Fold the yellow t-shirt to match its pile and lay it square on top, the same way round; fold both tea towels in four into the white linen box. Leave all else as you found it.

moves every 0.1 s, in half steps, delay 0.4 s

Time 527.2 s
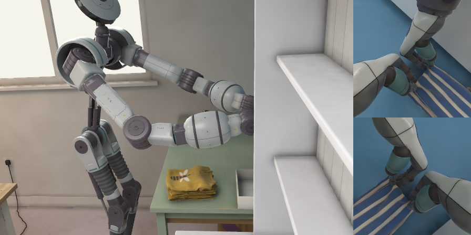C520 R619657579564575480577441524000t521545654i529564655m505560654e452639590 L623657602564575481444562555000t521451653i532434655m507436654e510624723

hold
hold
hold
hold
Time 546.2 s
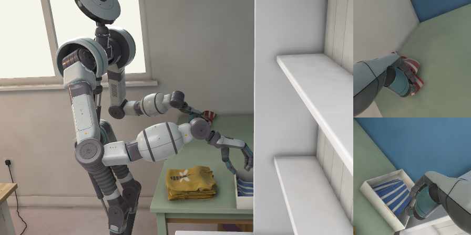C520 R554685586524595482596479516034t522530653i530585654m506585654e405655575 L515720786501600501427501431006t521455653i530429655m506429654e391687816

L509506439m501499500
L507506439
L507506439t500501500
L509504439
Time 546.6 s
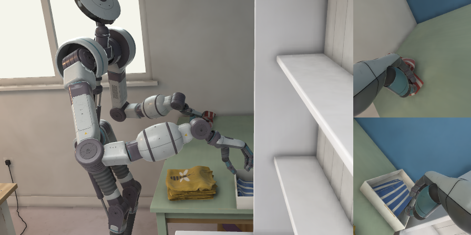C520 R554685586524595482596479516034t522530653i530585654m506585654e405655575 L516720776501600501427501431006t521455653i530429655m505429655e395691809

L509504439m500499501
L509506441
L507506439
L507506439
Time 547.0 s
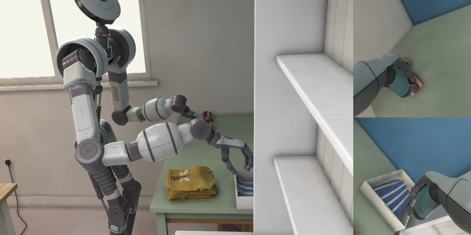C520 R554685586524595482596479516034t522530653i530585654m506585654e405655575 L518720764501600501427501431006t521455653i530429655m506429654e399694800

L509504439t501501501
L509506441i501500500
L509506439
L507506439
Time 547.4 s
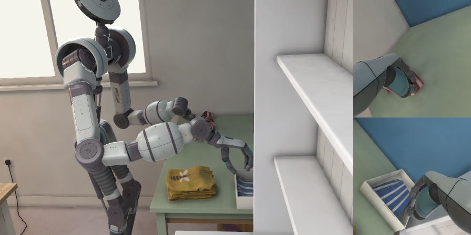C520 R554685586524595482596479516034t522530653i530585654m506585654e405655575 L519720752501600501427501431006t521455653i530429655m506429654e403697791

L507506439
L509506441t501503500i499500500m500499501
L509506439
L507506441
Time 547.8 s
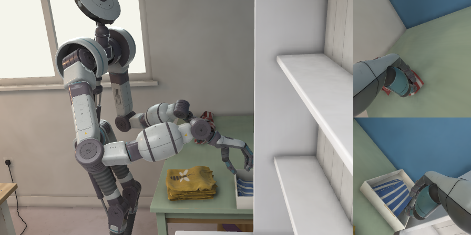C520 R554685586524595482596479516034t522530653i530585654m506585654e405655575 L521719739501600501427501431005t521454653i531429655m506429654e407698781

L507506447
L505504458t501501501
L505504468
L503506479
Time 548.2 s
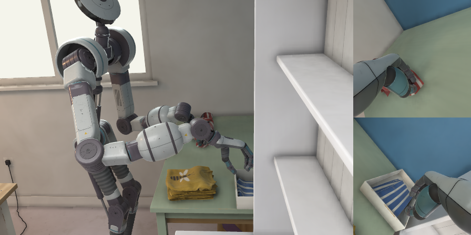C520 R554685586524595482596479516034t522530653i530585654m506585654e405655575 L523719727501600501427501431007t521456653i530429655m506429654e411699772

L502506489
hold
Lt500501500
hold
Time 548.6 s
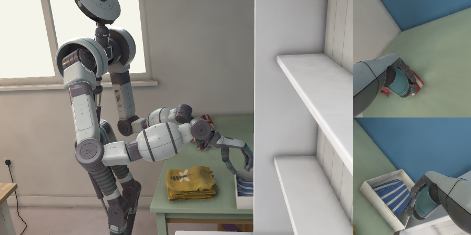C520 R554685586524595482596479516034t522530653i530585654m506585654e405655575 L523719720501600501427501432007t522456654i530429655m506428655e413699766

Rt499499500i500501500m500502500
R500498500506498501500t499496500i500504500m500504500 L500496498
R498494500513494501500 L500480500498500500500t500500501m499499500
R497490503521490503500 L500462502498502500500t500499500
R494490512528488504500 L501450504m500501499
R488490527524484505500 L504444509498502500500e525498503
